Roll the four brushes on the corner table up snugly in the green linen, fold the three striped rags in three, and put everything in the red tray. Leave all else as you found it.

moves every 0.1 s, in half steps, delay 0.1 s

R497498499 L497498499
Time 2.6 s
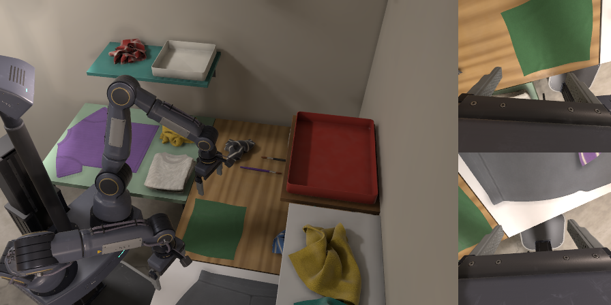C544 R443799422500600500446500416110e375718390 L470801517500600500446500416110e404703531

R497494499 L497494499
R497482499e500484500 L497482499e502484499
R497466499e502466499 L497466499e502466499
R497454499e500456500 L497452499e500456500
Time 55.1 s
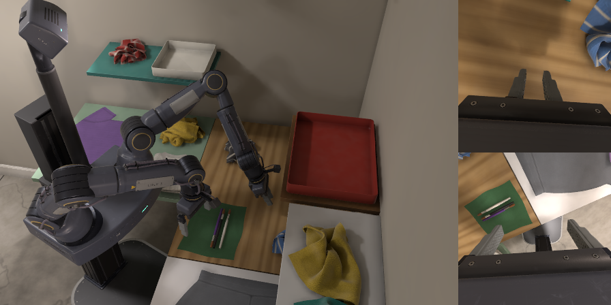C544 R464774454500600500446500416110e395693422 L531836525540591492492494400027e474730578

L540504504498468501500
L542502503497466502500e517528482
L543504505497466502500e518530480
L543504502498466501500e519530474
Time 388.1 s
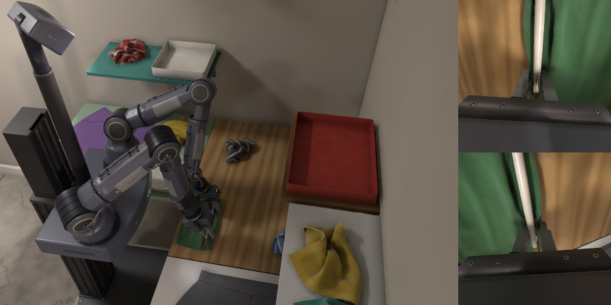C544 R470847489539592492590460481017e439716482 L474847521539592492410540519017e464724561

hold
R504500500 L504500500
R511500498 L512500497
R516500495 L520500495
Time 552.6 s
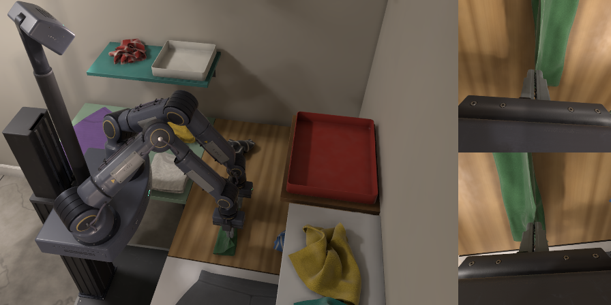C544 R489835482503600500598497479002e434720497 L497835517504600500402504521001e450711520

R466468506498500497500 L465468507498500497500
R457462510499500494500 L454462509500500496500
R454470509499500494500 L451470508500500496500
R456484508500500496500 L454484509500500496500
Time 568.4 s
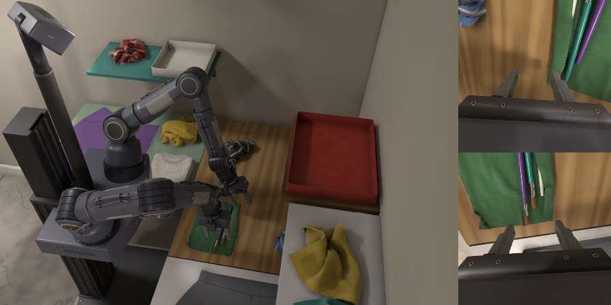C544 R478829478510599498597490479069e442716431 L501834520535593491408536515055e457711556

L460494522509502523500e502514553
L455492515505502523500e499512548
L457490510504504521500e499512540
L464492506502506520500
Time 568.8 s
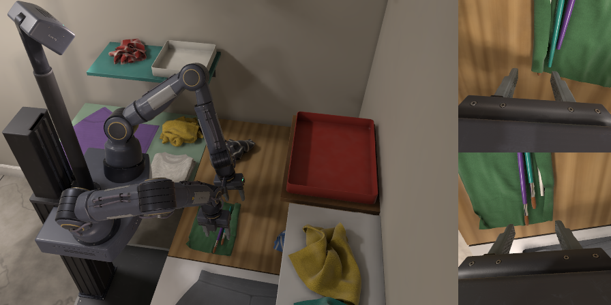C544 R478829478510599498597490479069e442716432 L493833525520598498404520517055e457713567

L473492502500504516500
L484494500499502510500
L491496501
hold
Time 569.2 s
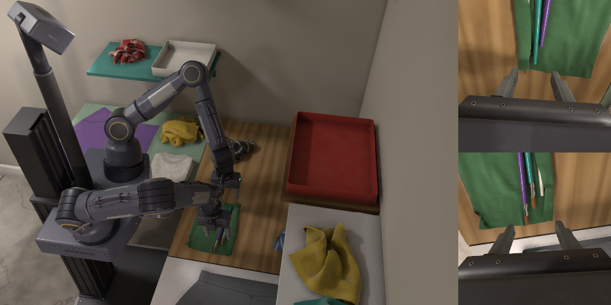C544 R478829478510599498597490479069e442716432 L487832526509600498402509520055e457714573

hold
hold
R499516510 L494514490500500496500
R502534522499500498500 L490528480498502492497
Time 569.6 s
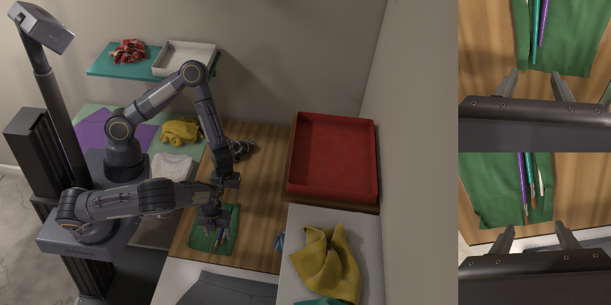C544 R478830478510599498597490479069e442716432 L487832526509600498402509520055e457714573

R502542527 L489532474498502489500
R500540528499500498497 L490532476498500489500
R499540526 L487532475498500489500
R501538525 L489530478498500489500
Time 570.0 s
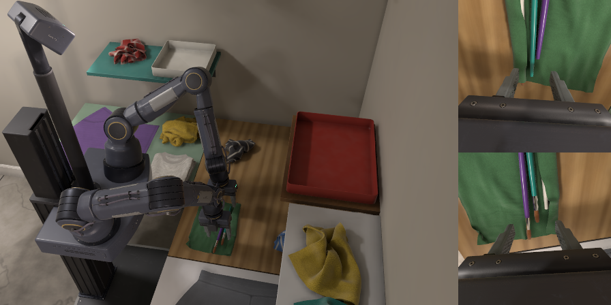C544 R479839484511599497597489479069e447721438 L485839521516599497404516521052e460716565

R500528516 L492522486
R499516505 L495516496
R498510501 L497510499
R499510498 L499510498
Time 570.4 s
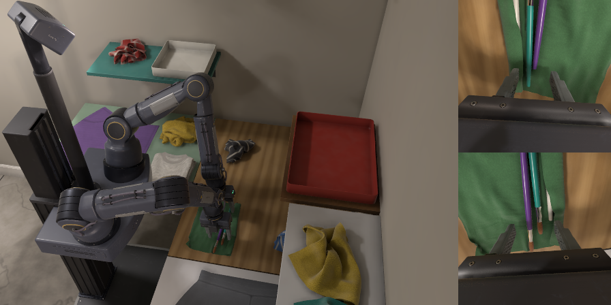C544 R479844487511599497597489479066e450726443 L484844519519598496404520521052e462718558

R499510498 L499510498
R497510499 L498512501499500503500
R497510499 L498510501
R498510501500500500504 L500510500500500500503
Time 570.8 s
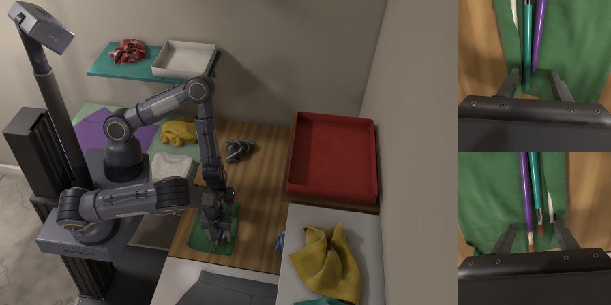C544 R479847487511599497597489479066e450728443 L484847519518598496404519521052e463720558

R500506500 L499506498500500500500
R500502500501500502507 L502502499501500502506
R501502497 L503502498501500502500
R501502497499500503503 L502502499501500502506
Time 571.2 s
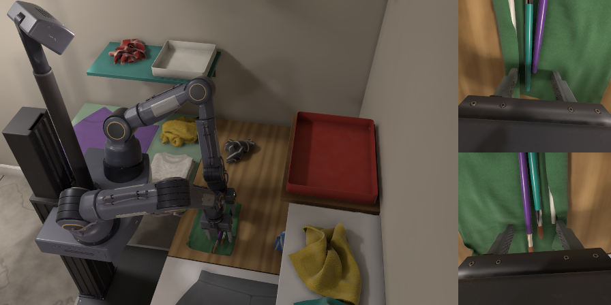C544 R479847487511599498597489479073e451729443 L484847518517598496404518521058e463721558

R501502497 L502502499499500503500
R502502499501500502503 L503504501499500503504
R502502499 L504502500501500502500
R502502499499500503503 L504502500501500502503
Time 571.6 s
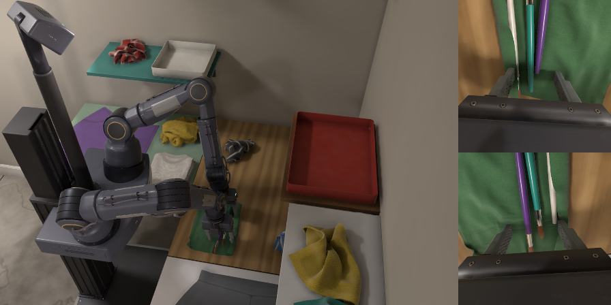C544 R480848487510599498597490479078e451729443 L485847518515599496403515521067e464722559

R501502497500500504500 L504502500501500502500
R501504497501500506503 L504504500502500503504
R501504497501500506500 L504504500501500506500
R502506499501500506503 L502504499501500506503
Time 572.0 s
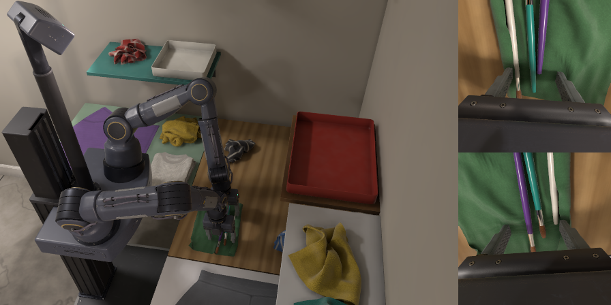C544 R481848486508600498598492480084e451731442 L486847518512599498403512521074e464724560

R502504499501500506500 L500506500501500506500
R501504497501500506503 L502506499501500506504
R502506499501500506500 L502508499501500506500
R501506497501500506503 L502508499502500508503
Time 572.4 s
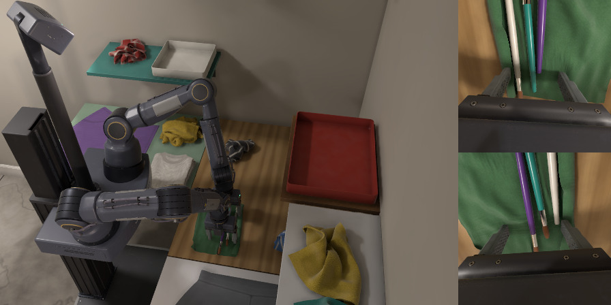C544 R481848486505600499598495480089e452733440 L487847518509600498403509521080e465725561

R501506497 L500510500501500509500
R501508497500500504503 L503512501502500511504
R502508499
R501508497500500507503 L500514500503500510505
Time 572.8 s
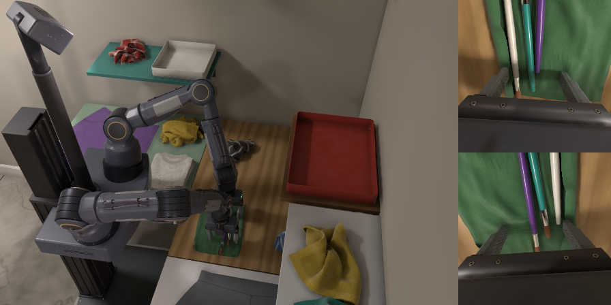C544 R482848486504600500598496479095e452733439 L488847517506600499402506521086e465727563

R499508498 L500516500
R499508498500500504504 L501516502502500508505
R499510498500500504500 L501516502
R501508497500500504503 L501516502501500509505
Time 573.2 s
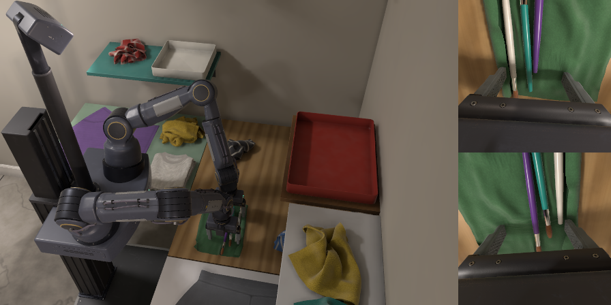C544 R483848486503600500598497479101e452734439 L489847517505600499402505521095e466728563

R501508497 L501516502
R501508497500500507503 L500516500502500508505
R499508498 L500516500
R499508498500500504500 L498514501
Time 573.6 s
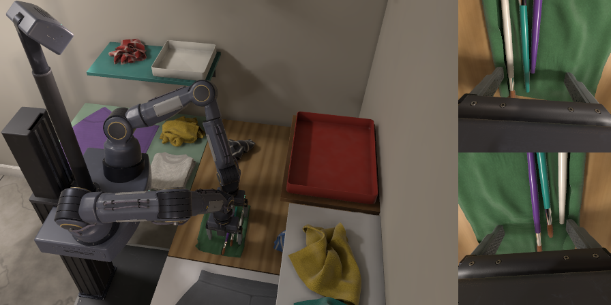C544 R484848486503600499598497479106e452734439 L490847517505600499402505521104e466729563

R499500498 L497506502
R499490498e498502489 L497496502
R497480499499500503500e495494489 L497486502
R495474499 L496478500
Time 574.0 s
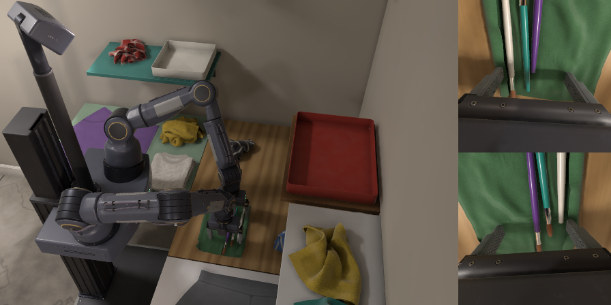C544 R484847486502600499598498479107e452734438 L491846517503600500402503521105e466729563

R496472500 L496474500500500500500
R497474499 L496476500
R497484499 L497484499
R497496499499500498500
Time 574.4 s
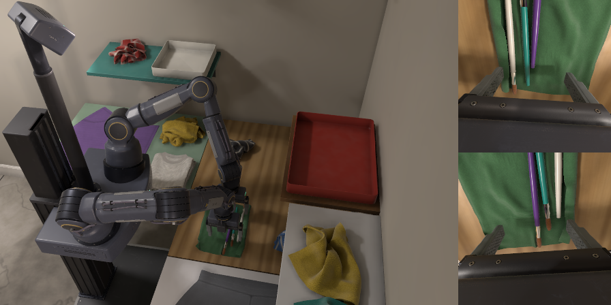C544 R484841486502600499598498479107e450731437 L490842517503600500402503521105e464726565

R498500501
hold
R500498496502500499471 L499500503500500500475
R498498480 L509498515
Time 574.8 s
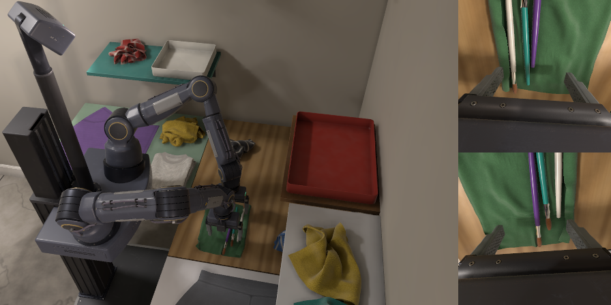C544 R484841486502600499598497479107e450730437 L491841517503600500402503521105e464725565

R495498465500500500460 L520498530500500500460
R492500456501500502460 L530498542500500500460
R492498451501500502460 L533498548500500500460
R492498449500500500460 L530498545500500500460
